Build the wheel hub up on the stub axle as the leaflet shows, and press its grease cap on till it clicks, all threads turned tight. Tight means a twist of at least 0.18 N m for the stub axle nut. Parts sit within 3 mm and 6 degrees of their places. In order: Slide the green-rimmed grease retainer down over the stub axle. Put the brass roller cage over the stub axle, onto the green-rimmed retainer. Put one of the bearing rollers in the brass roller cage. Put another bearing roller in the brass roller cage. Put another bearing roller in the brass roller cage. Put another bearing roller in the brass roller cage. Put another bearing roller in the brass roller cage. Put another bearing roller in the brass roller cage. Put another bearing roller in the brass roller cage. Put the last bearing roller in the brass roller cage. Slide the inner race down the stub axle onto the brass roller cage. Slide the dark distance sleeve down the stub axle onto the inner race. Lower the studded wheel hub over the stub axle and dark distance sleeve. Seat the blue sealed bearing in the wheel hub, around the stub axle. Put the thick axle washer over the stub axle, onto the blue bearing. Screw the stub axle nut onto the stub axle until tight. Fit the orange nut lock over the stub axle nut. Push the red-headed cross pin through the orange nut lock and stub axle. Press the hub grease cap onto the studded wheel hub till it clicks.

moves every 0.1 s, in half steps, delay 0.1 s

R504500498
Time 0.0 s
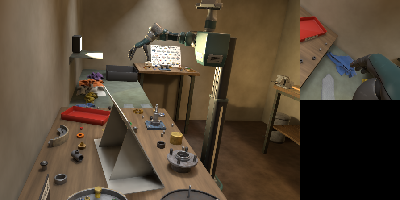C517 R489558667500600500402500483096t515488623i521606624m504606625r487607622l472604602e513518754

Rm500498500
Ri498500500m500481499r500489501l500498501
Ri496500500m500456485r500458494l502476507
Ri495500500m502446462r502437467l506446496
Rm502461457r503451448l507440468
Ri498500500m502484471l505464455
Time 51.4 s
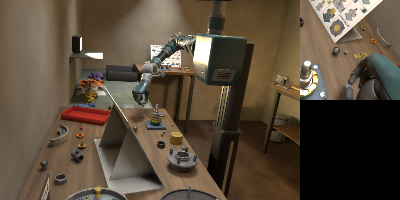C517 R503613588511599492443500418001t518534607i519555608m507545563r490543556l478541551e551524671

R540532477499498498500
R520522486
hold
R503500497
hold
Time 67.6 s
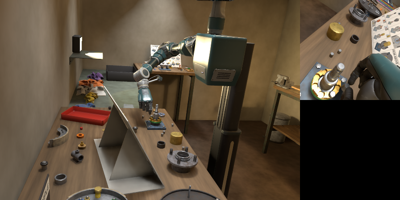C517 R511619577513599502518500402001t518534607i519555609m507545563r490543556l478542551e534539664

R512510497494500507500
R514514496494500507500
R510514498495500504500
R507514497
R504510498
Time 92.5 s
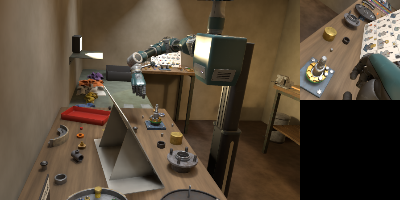C517 R499600586512599503517500402015t518526606i518568608m506543574r490541566l479539559e536530666

R468492550500558500500
R468492556500558500500
R470494560502558499500
R473494562502558499500
R479494564500558500500
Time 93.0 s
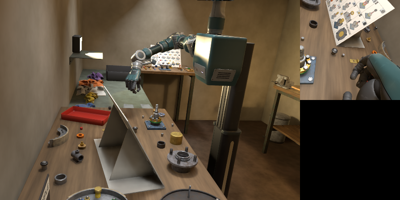C517 R490598601513599496466501406015t518526606i518568608m506543574r490541566l479539559e550523671

R483492569500558500500e563474509
R485492575500560500500
R487490578501560502500
R492492580500558500500
R498492582500558500500
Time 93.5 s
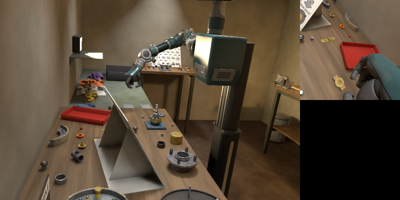C517 R485596620509599490423501436015t518526606i518568608m506543574r490541566l479539559e565516672

R500492588500558500500
R504490591500558500500
R505490594500558500500
R508490595501558502500
R508490595501558502500e528470489
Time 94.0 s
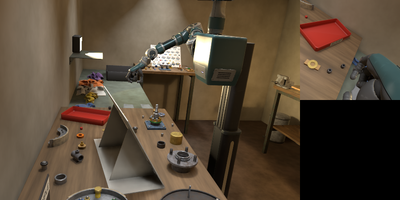C517 R486594644503599486401500483015t518526606i518568608m506543574r490541566l479539559e577506670

R508490591500556500500
R507492584500554500500
R505492570500546500500
R504494553500534500500
R502496530500520500500
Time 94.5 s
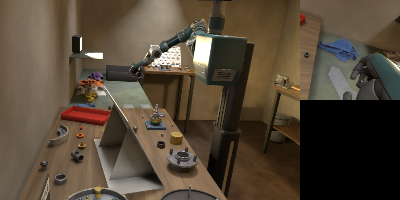C517 R487592666496599487404500528015t518526606i518568608m506543574r490541566l479539559e583500668

hold
hold
hold
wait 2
R501500493
hold
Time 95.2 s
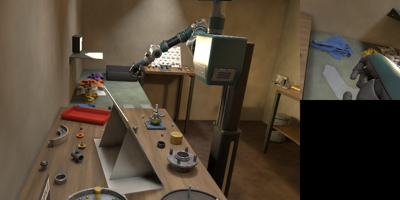C517 R487591669495599487406500533015t518526606i518568608m506543574r490541566l479539559e584500668

hold
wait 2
B500504500
B499512500
R500500496 B498522500
B497531500
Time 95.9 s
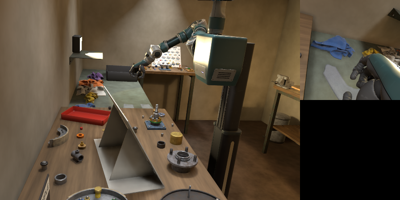C517 R487592667495599487406500533015t518526606i518568608m506543574r490541566l479539559e584500666

B496540499
B496547499
B495554499
B495559499
B494565499
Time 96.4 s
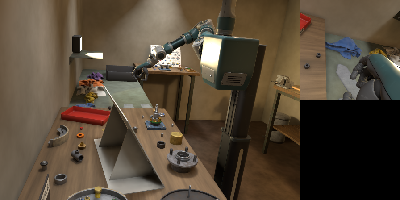C517 R494591647495599487406500534015t518526606i518568608m506543574r490541566l479539559e590500646

B494568499
B493571499
B493573499
B493574499
B494573499
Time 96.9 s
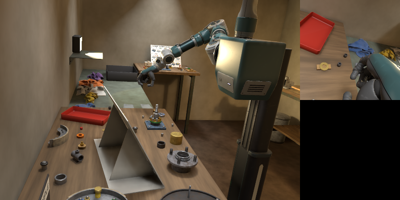C517 R504591613495599487406500534015t518526606i518568608m506543574r490541566l479539559e600500612

B494571499
B494569499
B494565499
B495560499
B495554499
